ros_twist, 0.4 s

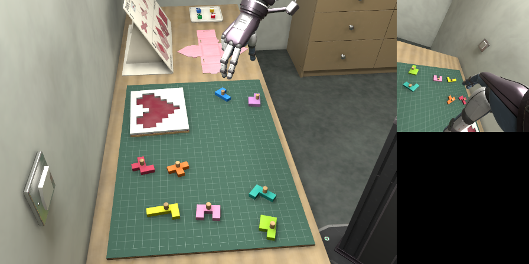R 269 -442 307, 0 0 -100, 100 0 0, 81, tips 13 -11 103, 20 89 104, 5 90 105, -9 33 56, -18 32 50. Base. Camera 907 4 788, -55 -50 -67, -67 74 -1

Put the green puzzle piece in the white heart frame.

twist: {linear: {x: 0.001, y: 0.000, z: 0.000}, angular: {x: 0.00, y: 0.00, z: 0.00}}
gripper: {position: 0.081}
thumb: {thumb_x: 0.000, thumb_y: 0.000, thumb_z: 0.000}
index: {index_x: 0.000, index_y: 0.000, index_z: 0.000}
middle: {middle_x: 0.000, middle_y: 0.000, middle_z: 0.000}
ring: {ring_x: 0.000, ring_y: 0.000, ring_z: 0.000}
little: {little_x: 0.000, little_y: 0.000, little_z: 0.000}
cmd_vel: {linear: {x: 0.039, y: -0.091}, angular: {z: 0.509}}
